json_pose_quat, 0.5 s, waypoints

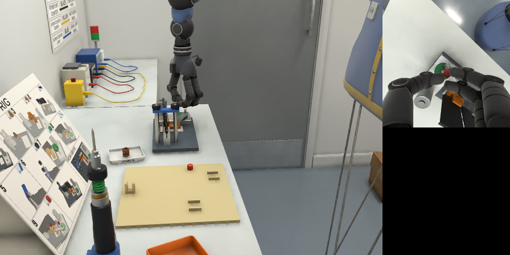R 649 -311 75, 0 1 -100, -64 77 0, 3, tips 0 -15 159, 15 15 161, -15 7 158. Camera 622 989 520, 0 -93 -38, -100 0 -1
{"arm": {"position": [0.649, -0.311, 0.075], "rotation": [0.002, -0.341, 0.940, 0.003], "gripper": 0.003, "thumb": [0.000, -0.015, 0.159], "index": [0.015, 0.015, 0.161], "middle": [-0.015, 0.007, 0.158]}}

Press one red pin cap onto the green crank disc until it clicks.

{"arm": {"position": [0.649, -0.311, 0.072], "rotation": [-0.007, -0.341, 0.940, 0.015], "gripper": 0.000, "thumb": [0.000, -0.011, 0.157], "index": [0.015, 0.008, 0.158]}}
